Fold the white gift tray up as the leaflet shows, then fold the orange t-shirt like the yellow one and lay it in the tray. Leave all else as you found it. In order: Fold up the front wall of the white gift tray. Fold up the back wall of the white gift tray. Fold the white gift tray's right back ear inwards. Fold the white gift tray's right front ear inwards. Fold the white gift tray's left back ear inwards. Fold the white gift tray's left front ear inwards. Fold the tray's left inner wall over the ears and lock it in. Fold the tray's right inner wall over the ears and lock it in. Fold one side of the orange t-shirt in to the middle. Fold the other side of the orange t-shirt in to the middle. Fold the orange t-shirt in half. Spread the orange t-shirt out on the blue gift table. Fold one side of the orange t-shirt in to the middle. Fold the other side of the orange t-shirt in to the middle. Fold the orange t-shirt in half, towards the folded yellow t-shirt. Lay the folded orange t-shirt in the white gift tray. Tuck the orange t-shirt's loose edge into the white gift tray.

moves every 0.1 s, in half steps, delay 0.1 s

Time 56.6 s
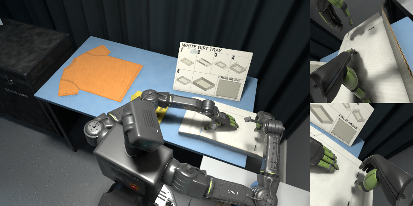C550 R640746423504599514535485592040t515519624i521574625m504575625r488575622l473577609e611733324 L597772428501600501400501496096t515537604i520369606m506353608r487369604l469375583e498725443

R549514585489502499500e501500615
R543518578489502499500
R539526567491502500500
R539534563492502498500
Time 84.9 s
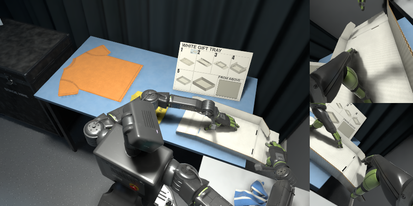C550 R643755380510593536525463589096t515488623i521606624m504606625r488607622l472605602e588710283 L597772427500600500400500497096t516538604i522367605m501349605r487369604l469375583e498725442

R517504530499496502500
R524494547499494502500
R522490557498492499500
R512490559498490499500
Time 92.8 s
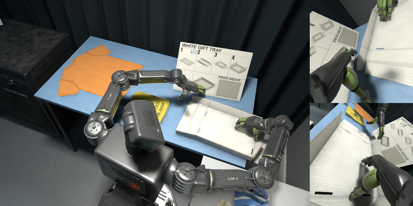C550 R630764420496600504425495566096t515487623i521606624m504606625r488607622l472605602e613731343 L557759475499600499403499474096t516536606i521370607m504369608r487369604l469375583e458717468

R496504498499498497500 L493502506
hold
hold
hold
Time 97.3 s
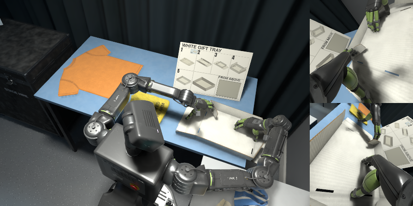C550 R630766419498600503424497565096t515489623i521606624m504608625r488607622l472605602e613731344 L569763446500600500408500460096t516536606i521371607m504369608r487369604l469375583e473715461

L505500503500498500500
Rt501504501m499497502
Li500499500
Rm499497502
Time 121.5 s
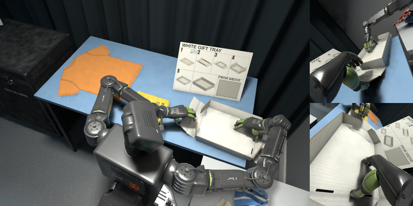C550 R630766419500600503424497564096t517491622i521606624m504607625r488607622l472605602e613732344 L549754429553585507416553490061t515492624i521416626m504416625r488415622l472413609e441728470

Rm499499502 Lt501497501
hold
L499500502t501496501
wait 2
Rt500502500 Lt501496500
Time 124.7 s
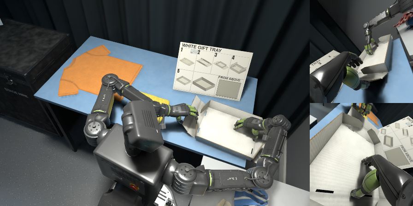C550 R630766419499600503424497564096t516491623i521606624m504606625r488607622l472605602e613732344 L552750428553585506416553490060t516491624i521416626m504416625r488415622l472413609e444725470

L527472495500506504500
L530476492499508506500t499496500
L533480491498510508500e530458492
L533482491498510508500e528456491
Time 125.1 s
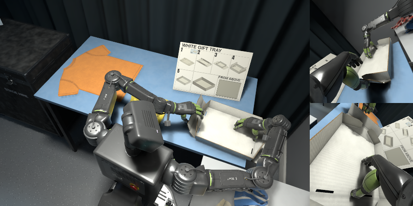C550 R630766419499600503424497564096t516491623i521606624m504606625r488607622l472605602e613732344 L558744426550587503413550494061t515492624i521416626m504416625r488415622l472413609e450718469

L533486491500508509500
Rt498502500 L534492489500508509500t500495500
L536492490501508507500
Rm501501501 L536496490499508506500
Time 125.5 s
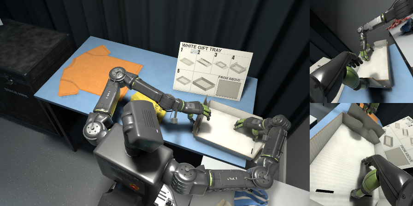C550 R630766419499600503424497564096t516491623i521606624m504606625r488607622l472605602e613731344 L565742423543590500410543500060t515491624i521416626m504416625r488415622l472413609e457709467

L534500489498508508500
L533502491501508507500
L528502493500506504500
L518502495
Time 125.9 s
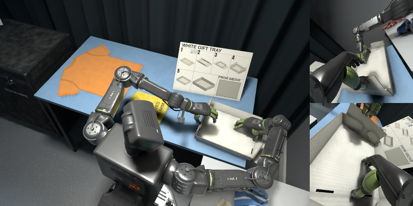C550 R630766419499600503424497565096t515492622i521606624m504606625r488607622l472605602e613731344 L572742421538592498408538506060t515490624i521416626m504416625r488415622l472413609e465705463

L510502498500500500500
hold
L501500503500500500500
hold
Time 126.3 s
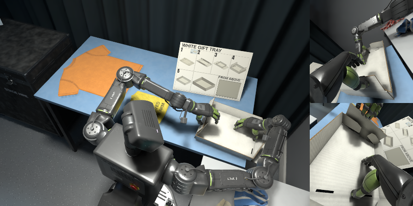C550 R630766419499600503424497565096t515492622i521606624m504606625r488607622l472605602e613731344 L574742420537593498407537506060t515491624i521416626m504416625r488415622l472413609e467704462

hold
Rt499501501
Rm500501501
hold
Lt500495500
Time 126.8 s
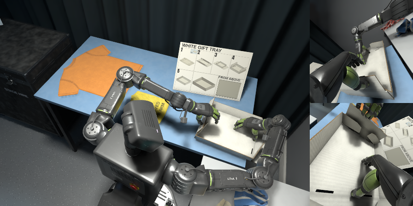C550 R629766419499600503424497565096t515492623i521606624m504606625r488607622l472605602e613731344 L574742420537593498407537506060t515491624i521416626m504416625r488415622l472413609e467704462

Rt500501500
hold
hold
hold
hold
Rm501502501
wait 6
Rt500501500
hold
Lt500494500
hold
hold
hold
Lt501494500
hold
hold
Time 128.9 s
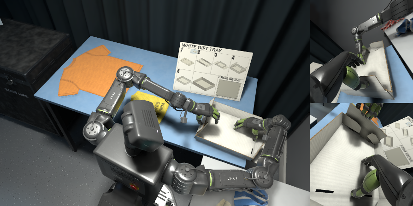C550 R630766419499600503424497564096t515492623i521606624m504606625r488607622l472605602e613731344 L574742420537593498407537506060t515491624i521416626m504416625r488415622l472413609e467704462

hold
Rm500503501
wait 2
Lt500495499
Rt501501500
hold
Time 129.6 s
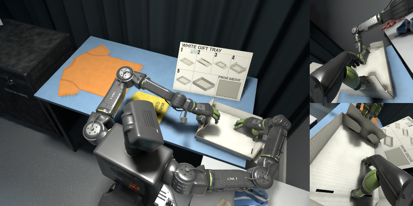C550 R630766419499600503424497564096t515492623i521606624m504606625r488607622l472605602e613731344 L574742420537593498407537506060t515490624i521416626m504416625r488415622l472413609e467704462

Lt500495500
hold
hold
hold
L499500502
hold
Lt501495501
Lt501496501
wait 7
Lt500497499
hold
Lt500502500i500494500m500495500r500495500l500495499
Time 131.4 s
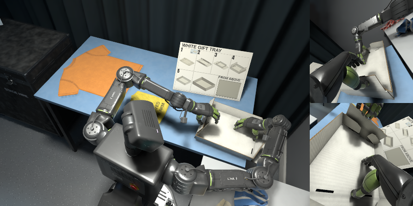C550 R630766419499600504423497564096t516492622i521606624m504606625r488607622l472605602e613731344 L574742420537593498407537506060t515490624i521416626m504416625r488415622l472413609e467704462

Rm500502500 Lt500516500i500483500m500483500r500486500l500486495
L498500504500502500500t501519499i500482499m500480500r500479500l500486494
L497498505501502503500t502520497m500485500l500490495
L497496505500502504500t502514496i500494499l500494497
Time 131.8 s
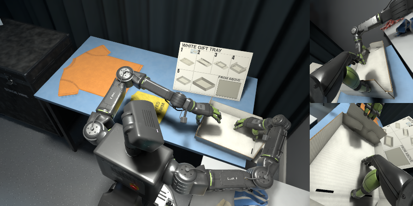C550 R630766419500600503423498564096t516492622i521606624m504607625r488607622l472605602e613731344 L574742421537593498407537507095t514508624i521399625m504398626r488397622l472401605e467704462

Rm500502501 L498496504500502504500t502509496
L497496505500500504500t502503498
Rt501501501 L499496506499500506500t503498500
L500496504499500506500t501495502
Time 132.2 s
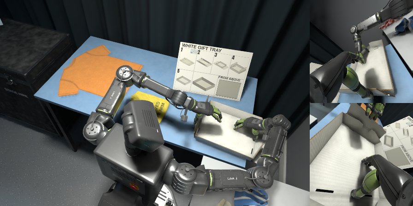C550 R630766419500600503423498564096t516492622i521606624m504607625r488607622l472605602e613731344 L573741422533594497406533508096t516520619i521394624m504394626r488393622l472396603e467702462

Rm500502502 L501496503500500504500t499492503
L504496502502500505500t501492503
L505498503501500507500t499492503
L508500502499500506500t502493502
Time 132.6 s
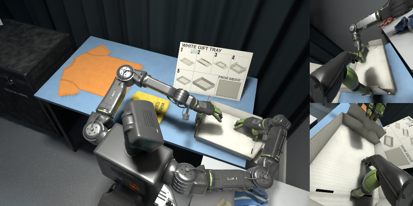C550 R630766419499600503423497564096t516492623i521606624m504606625r488607622l472605602e613731344 L574741422529596498405529508096t517514622i521394624m504394626r488393622l472396602e468700461

L511498501500500504500t500494501
L511498501500500504500t503497500
L508498502
L504500500501500503500
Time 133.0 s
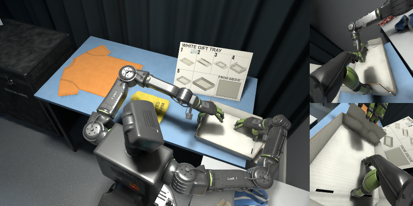C550 R630766419499600504423497564096t516492623i521606624m504606626r488607622l472605602e613731344 L576741422525597498404525508096t519509623i521394624m504394626r488393622l472396602e471699459

Rm500503500 Lt502498501
Lt501498501
Lt499497501
hold
hold
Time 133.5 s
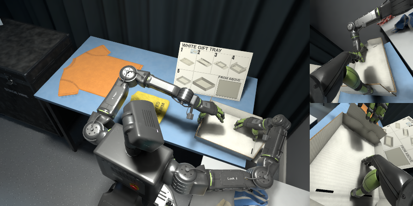C550 R630766419500600503423498564096t516492623i521606624m504606625r488607622l472605602e613731344 L576741422524597498403524509096t518509623i521394624m504394626r488393622l472396602e472699458

L504498500t499498500
L510498498
L516500494
Rt501501500 L520500490t499497501
L523504489499500502500
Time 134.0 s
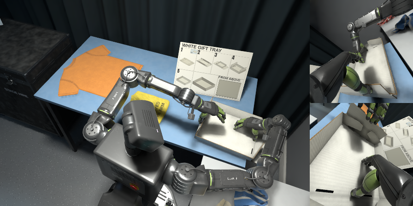C550 R630766419500600503423498564096t516492623i521606624m504606625r488607622l472605602e613731344 L578741421524597498403524509096t518510623i521394624m504394626r488393622l472396602e474699457

L525508490500500504500t499496501
Rt502501500 L524514491501500507500
L521518492500500509500
L520522494500498509500
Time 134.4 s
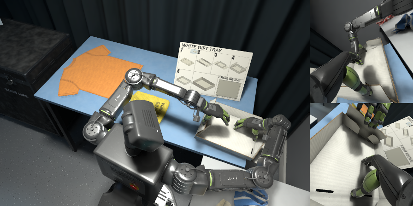C550 R630766419500600503423498564096t516492623i521606624m504606625r488607622l472605602e613731344 L583743418520598498403520509096t516512622i521394624m504394626r488393622l472396602e480700454

L517524497502498510500
L512520499501500507500
Rm500502501 L507516499500500504500
hold
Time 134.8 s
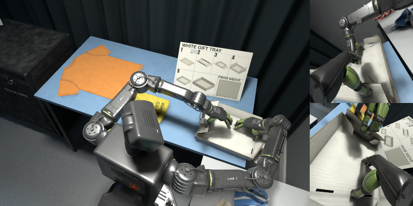C550 R630766419500600503423498564096t516492623i521606624m504607625r488607622l472605602e613731344 L586746417513599499401513508096t516511622i521394624m504394626r488393622l472396602e485701450

hold
hold
hold
hold
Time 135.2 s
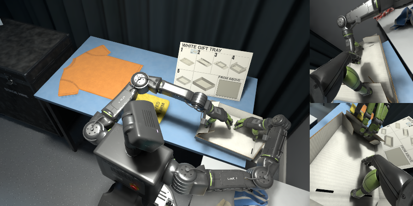C550 R630766419500600503423497564096t516492623i521606624m504607625r488607622l472605602e613731344 L586747417512599499401512508096t516511622i521394624m504394626r488393622l472396602e486701450

hold
hold
hold
hold
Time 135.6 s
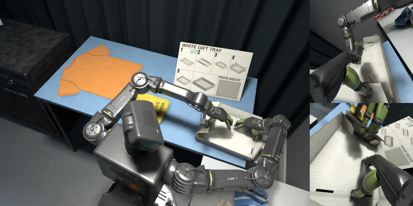C550 R630766419499600503423497564096t516492623i521606624m504606625r488607622l472605602e613731344 L586747417512599499401512508096t516510622i521394624m504394626r488393622l472396602e486701450

hold
hold
hold
Lt500497501
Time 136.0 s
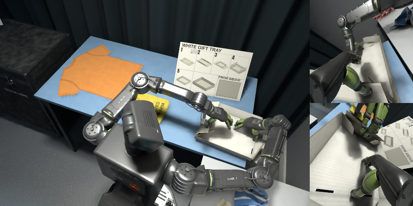C550 R630766419499600503423497564096t516492623i521606624m504606625r488607622l472605602e613731344 L587747417512599499401512508096t516510622i521394624m504394626r488393622l472396602e486701450

Rm500502502
hold
hold
Rm500502501
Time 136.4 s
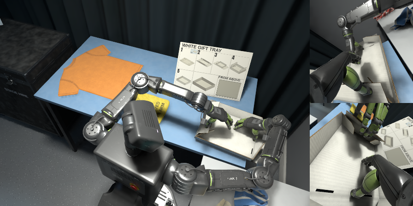C550 R630766419499600504423497564096t517492623i521606624m504606626r488607622l472605602e613731344 L587747417512599499401512508096t516511623i521394624m504394626r488393622l472396602e486701450

hold
hold
Rm500502500 Lt499497500
hold
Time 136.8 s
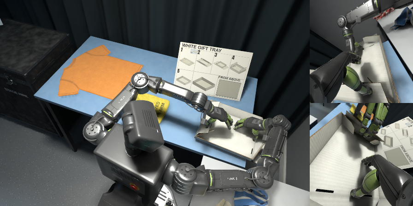C550 R630766419499600504423497564096t517492623i521606624m504606626r488607622l472605602e613731344 L587747417512599499401512508096t516510623i521394624m504394626r488393622l472396602e486701450

hold
hold
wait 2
L498506504500500500500
L496506505
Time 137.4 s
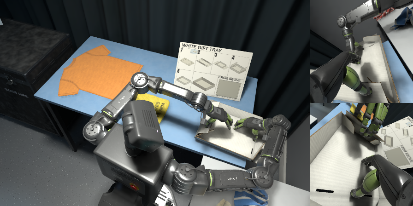C550 R630766419499600503423497564096t517492623i521606624m504606625r488607622l472605602e613731344 L586747417512599499401512508096t516510622i521394624m504394626r488393622l472396602e486701450

Rt500501501 L495508506499500502500
L492510507501500503500
Rt500501500 L492512507500500504500
L492512507500500504500
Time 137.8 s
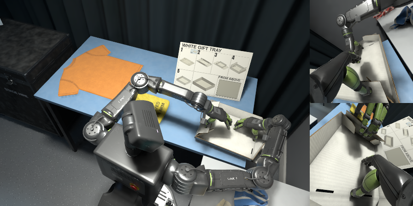C550 R630766419500600503423498564096t517492623i521606624m504606625r488607622l472605602e613731344 L585748417510599499401510508096t515509622i521394624m504394626r488393622l472396602e486701450

hold
L496508505501500503500
hold
hold
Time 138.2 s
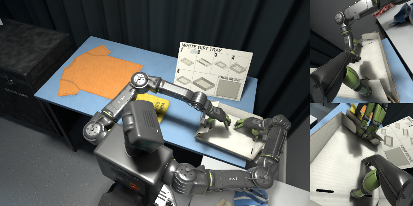C550 R630766419499600503423497564096t516492623i521606624m504607625r488607622l472605602e613731344 L584748418507600500401507508096t515509622i521394624m504394626r488393622l472396602e486701450

Lt501498501
hold
Rm501502501 Lt501498501
hold
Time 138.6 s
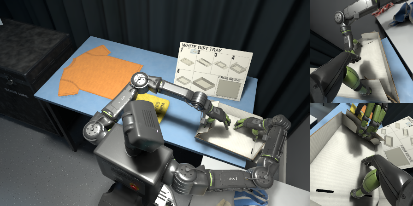C550 R630766419499600503423497564096t516492623i521606624m504606625r488607622l472605602e613731344 L584749418506600500401506508096t515509622i521394624m504394626r488393622l472396602e486701450

hold
hold
hold
Lt502498501
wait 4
Rt499501501 Lt502498500
hold
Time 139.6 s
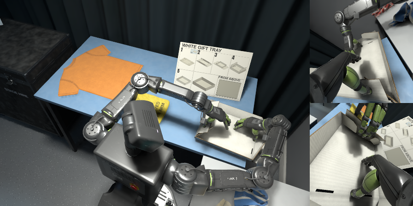C550 R630766419499600503424497564096t517492623i521606624m504606625r488607622l472605602e613731344 L584748418506600500401506508096t515510623i521394624m504394626r488393622l472396602e486701450

hold
Rt499501500
Lt502499500
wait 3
Rm500502500
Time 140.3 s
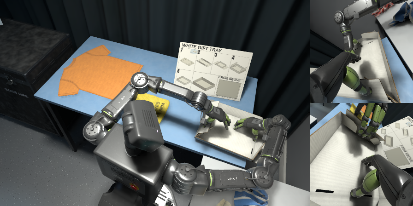C550 R630766419499600503424497564096t516492623i521606624m504606625r488607622l472605602e613731344 L584749418506600500401506508096t516509622i521394624m504394626r488393622l472396602e486701450

hold
hold
Rt499501500m500502501
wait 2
Lt502499500
hold
Rm500502502
